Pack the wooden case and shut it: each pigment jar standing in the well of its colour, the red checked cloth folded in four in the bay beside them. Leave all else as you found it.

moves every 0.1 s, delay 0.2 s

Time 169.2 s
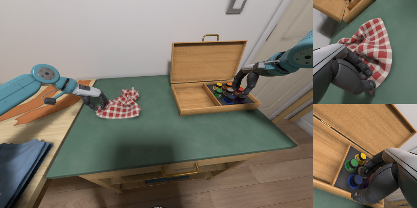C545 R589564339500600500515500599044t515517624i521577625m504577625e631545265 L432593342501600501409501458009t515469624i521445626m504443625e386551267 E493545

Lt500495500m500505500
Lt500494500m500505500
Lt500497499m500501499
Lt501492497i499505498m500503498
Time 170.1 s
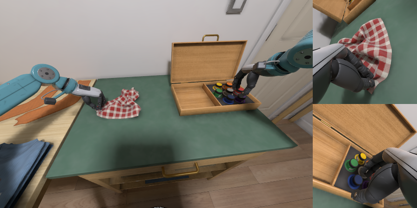C545 R589564339500600500515500599044t515517624i521577625m504577625e631545265 L432593342501600501409502458000t515466625i521452625m504451625e386551267 E493545

L500499500t502483495i499509497m500504498
L500494500t502482494i499510496
L500489500m501505498
L500483500t502483494
L500479500
L500481501
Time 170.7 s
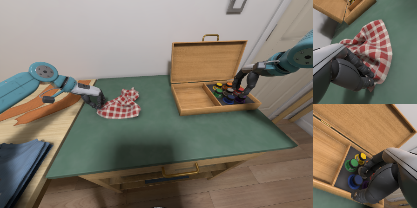C545 R589564339500600500515500599044t515517624i521577625m504577625e631545265 L432590342501600501409502458000t514464625i523453625m504452625e386550267 E493545

L500484501
L500491500
hold
hold
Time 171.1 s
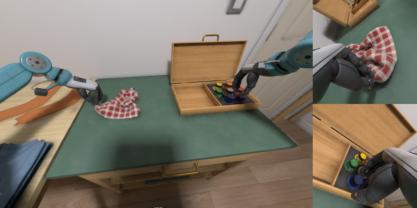C545 R589564339500600500515500599044t515517624i521577625m504577625e631545265 L432583342501600501409502458000t514464625i523453625m505452625e386547268 E493545

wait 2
R488501499500498500500t500501500 L497500498500496500500
R473502498500496500500t500505499i500498500m500498499 L493501497500492500500
R460502498500495500500t500503500m500498500 L488501495500489500500
R453502498500494500500t500502500i500499500m500499500 L487501494500487500500
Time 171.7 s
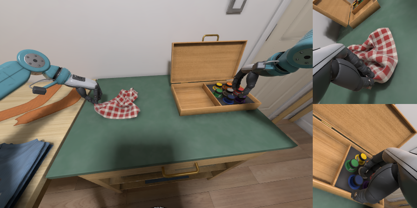C545 R587564339500600500514500599044t515517624i521577625m504577625e631545266 L432582342501600501410502456000t514464625i523453625m505452625e386547268 E493545

R448503497500493500500t500506499i500496500m500498500 L486501493500486500500
R446503497500493500500t500501500i500500501m499500500 L485501493500486500500e487494481
R446503497500493500500t500505500i500497500m500498500 L485501493500485500500e488494482
R446503496500493500500t500497501i501500500m500499500e468500531 L485500493499485500500
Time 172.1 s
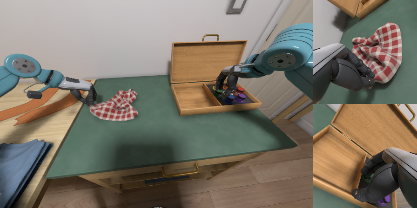C545 R568566338500600500505500600038t515522624i521574625m504575625e622550279 L426582339501600501420501440000t514464625i523453625m505452625e381547261 E493545

R446503496499493500500e469492528 L485501493499485500500
R447502497500493500500i500501500e469487526 L485501493500485500500
R447503497500493500500e465491525 L485501493500486500500
R447503497500493501500e462497523 L485501493500486500500
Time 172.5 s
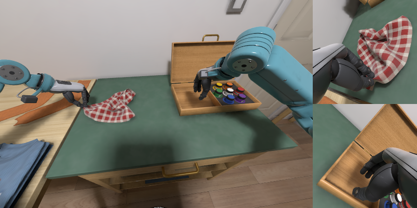C545 R544567336500600500495500600036t515522625i522573625m504573625e609551292 L420583336501600500435501424000t514463625i523453625m505452625e376545254 E493545

R447503497500493501500e462494520 L485500493500485500500
R447503497500493501500e462489517 L485500493500485500500
R447503497500493500500e460491515 L485500493500485500500
R447503497500493500500e457496512 L485501493500485500500
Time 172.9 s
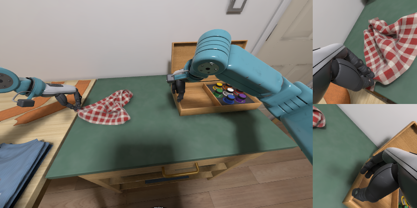C545 R522568335500600500484500599038t515521625i521573625m504573625e593547302 L413583333501600501453501412000t514463625i523453625m505452625e373544247 E493545

R447503497500493501500e456499509 L485502493499486501500
R449503496500493501500e458499506 L486501493499487501500
R458502497500494501500e465498504 L488501494500488500500
R468501498501496501500 L491500496500491500500
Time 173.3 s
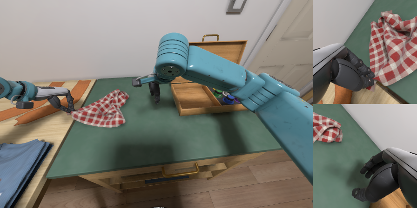C545 R499569334500600499474501597038t515521625i521573625m504573625e574545308 L407583331500600500474500404000t514463625i523453625m505452625e371543241 E493545

R482501499501498500500 L495500498500495500500
R494501500500499500500
R500500500
hold
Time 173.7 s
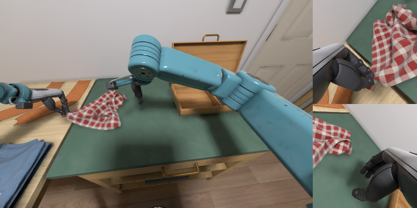C545 R484570333501600499468501595038t515521625i521573625m504573625e562544309 L403583329500600500487500401000t514463625i523453625m505452625e370542238 E493545

hold
hold
R490502496500499500500
R478503491
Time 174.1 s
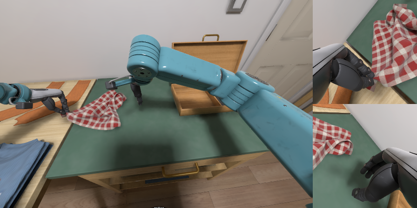C545 R484570333500600499468501595038t515521625i521573625m504573625e562544309 L403583329500600500487500401000t514463625i523453625m505452625e370542238 E493545

R466504486501498500500
R460505483501498501500
R458507482501497501500e464497494
R459509482e467487493
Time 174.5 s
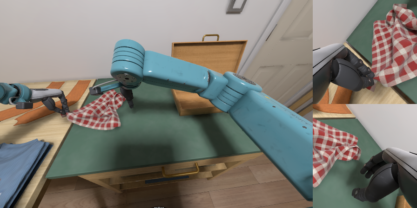C545 R474571329500600500466500594038t515521625i521573625m504573625e555544309 L403583329500600500487500401000t514463625i523453625m505452625e370542238 E493545

R466513486501498501500e475482494
R476517490e484485496
R488520495e492492498
R495519498e498500499
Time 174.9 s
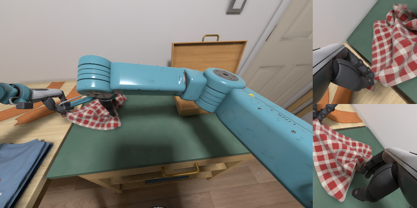C545 R458576322500600501463499593038t515521625i521573625m504573625e541540306 L403583329500600500487500401000t514463625i523453625m505452625e370542239 E493545

R499511499
R500504500500499500500
hold
R501500500500500500500
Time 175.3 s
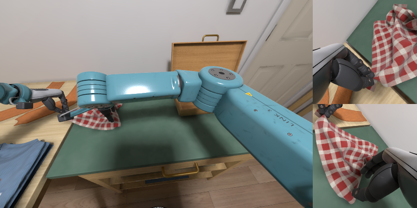C545 R456583321499600501463499593038t515521625i521573625m504573625e539538305 L403583329500600500487500401000t514463625i523453625m505452625e370542238 E493545

hold
hold
R499506501
R499512501
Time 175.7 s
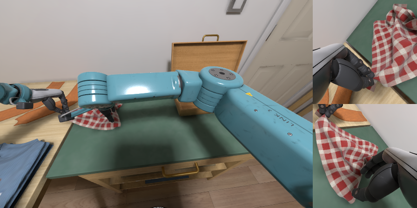C545 R456583321499600501462499593038t515521625i521573625m504573625e539538305 L403583329500600500487500401000t514463625i523453625m505452625e370542238 E493545

R499517501
R500520501
R500519501
R499515501
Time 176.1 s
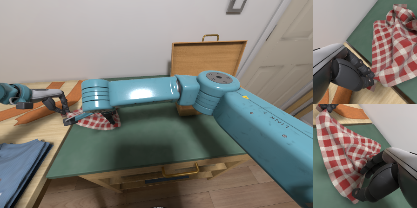C545 R456588322499600501463499593038t515521625i521573625m504573625e539541305 L403583329500600500487500401000t514463625i523453625m505452625e370542238 E493545

R499508500
hold
hold
hold
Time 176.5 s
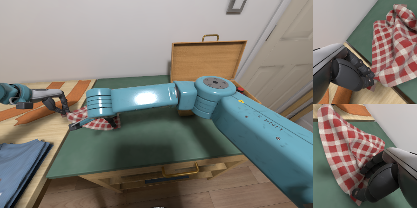C545 R455593322499600501462499593038t515521625i521573625m504573625e539545305 L403583329500600500487500401000t514463625i523453625m505452625e370542238 E493545

Rt500499500
Rt500503500i500497500m500498500
Rt500506500i500495500m500495500
hold
Rt500505500i500495500m500495500
Rt500505500i500495500m500495500
Rt500505500i500495500m500495500
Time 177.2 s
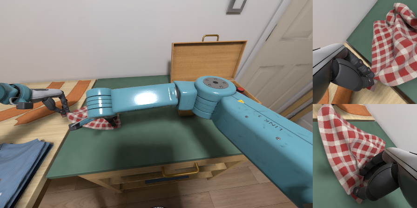C545 R455593322499600501462499593029t515525625i521569625m504569625e539545305 L403583329500600500487500401000t514463625i523453625m505452625e370542238 E493545

Rt500505500i500495500m500495500
Rt500505500i500495500m500495500
Rt500505500i500495500m500495500
Rt500506500i500495500m500495500
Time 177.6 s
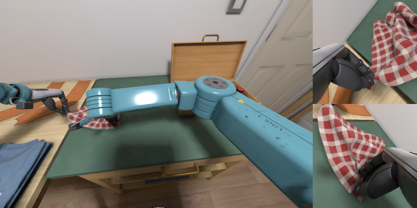C545 R455593322499600501462499593018t515530625i521563625m504563625e539545305 L403583329500600500487500401000t514463625i523453625m505452625e370542239 E493545

Rt500506500i500494500m500495500
Rt500506500i500494500m500495500
R501502501t500506500i500494500m500495500
Rt500507499i500493499m500495500
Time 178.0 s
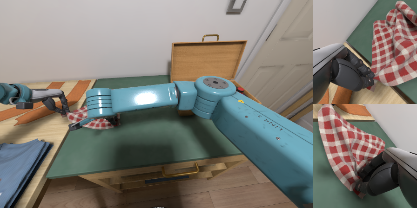C545 R455593322499600501462499593006t515536625i521557626m504557625e539545305 L403583329500600500487500401000t514463625i523453625m505452625e370542239 E493545

Rt500508499i500493499m500495500
Rt500506499i500493498m500494499
Rt500504499i499496499m500498499
Rt501509497i499493498m500497498
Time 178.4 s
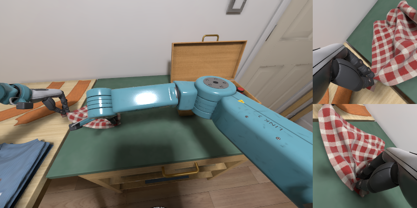C545 R455593322499600501462499593000t515539626i522553626m504552626e539545305 L403583329500600500487500401000t514463625i523453625m505452625e370542239 E493545

Rt501511496i499492497m500497498
hold
Ri499492497
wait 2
R500501501t501515495i498490496m501496498
R500499501t502518494i498488495m501495497
R500495501
R500489500
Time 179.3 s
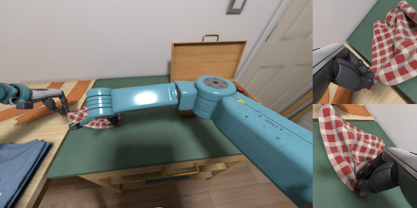C545 R455593322499600501462499593000t515539625i521552626m504551626e539545305 L403583329500600500487500401000t514463625i523453625m505452625e370542238 E493545

R500482500
R500479500e500486501
R500481500e500486501
R500485500
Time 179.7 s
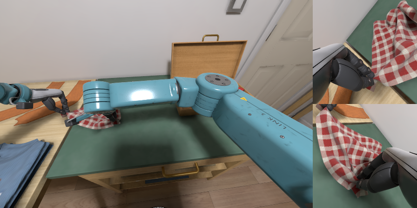C545 R455587322499600501463499593000t515540625i521552626m504551625e539542305 L403583329500600500487500401000t514463625i523453625m505452625e370542238 E493545

R500491500
hold
hold
hold
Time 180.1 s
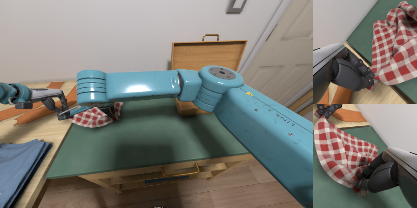C545 R455582322499600501463499593000t515540625i521552626m504551625e539538305 L403583329500600500487500401000t514463625i523453625m505452625e370542238 E493545

R506491500501500500500 L505491497501500500500
R513481499503501500500e512482503 L511480495503500500500
R520471498505501501500e517470503 L517469493505499501500
R523466498505501501500e522471503 L520463491505499501500
R525463498505501501500 L521461490505499501500
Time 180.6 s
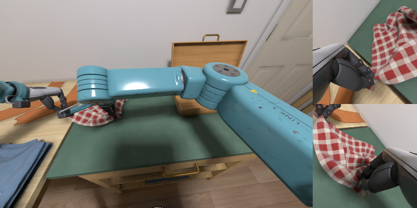C545 R458578322499600503463497593000t515540625i521552626m504551625e541535306 L405579327500600502487502401000t514463625i523453625m505452625e370541238 E493545

R526462498505501500500 L522460491506500500500
R526461498506501500500 L523459491506500500500
R526461498506501500500 L523459490506499501500
R528463499506501500500 L524461489506499501500
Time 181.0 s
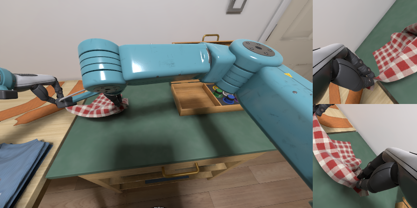C545 R468563321498599511464489593000t515540625i521552626m504551625e551524307 L414563324499599511488511401000t514463625i523453625m505452625e370538238 E493545

R530465498506501500500e527480496 L526462489506500500500
R533467498506501501500e529480494 L528464488507500500500
R535468498506502501500 L530466487507499501500
R535470498506502500500 L530467487506499501500e510482521
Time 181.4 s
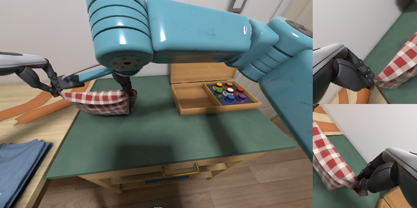C545 R480547321497598521466480592000t515540625i521552626m504551625e561516306 L424546320498598520489520403000t514463625i523453625m505452625e372533243 E493545

R534471498506501500500 L529468488506500501500e511479519
R529476498505501500500 L524474489505500501500
R522482498504501500500 L519480492504499500500
R511491500 L510490496
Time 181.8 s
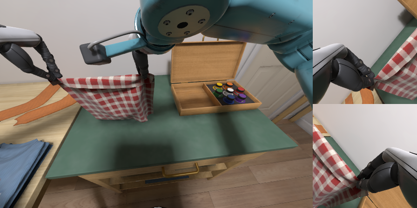C545 R495533320496595530468470590000t515540625i521552626m504551625e575509303 L437531315496595530489530405000t514463625i523453625m505452625e376526251 E493545

R503497500 L503497499501500500500
hold
R500500500
hold
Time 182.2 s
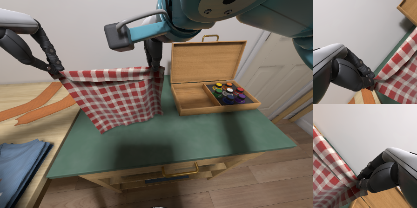C545 R501529320496594533469467589000t515540625i521552626m504551625e580508301 L442526313496594534490533406000t514463625i523453625m505452625e379523255 E493545

hold
R500500501
hold
hold
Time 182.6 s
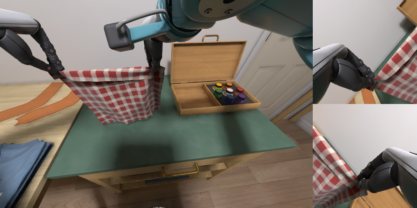C545 R501529320496594533469467589000t515540625i521552626m504551625e580508301 L442526313496594534490534406000t514463625i523453625m505452625e378523255 E493545

hold
hold
hold
hold
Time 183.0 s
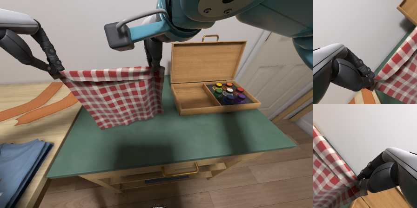C545 R501529320496594533469467589000t515540625i521552626m504551625e580508301 L442526313496594534490534406000t514463625i523453625m505452625e379523255 E493545

hold
hold
hold
hold
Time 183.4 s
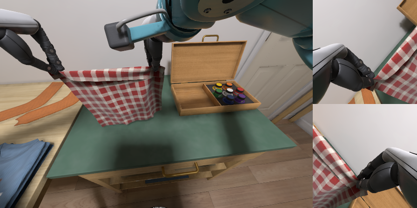C545 R501529320496594533469467589000t515540625i521552626m504551625e580508301 L442526313496594534490534406000t514463625i523453625m505452625e378523255 E493545

hold
hold
hold
hold
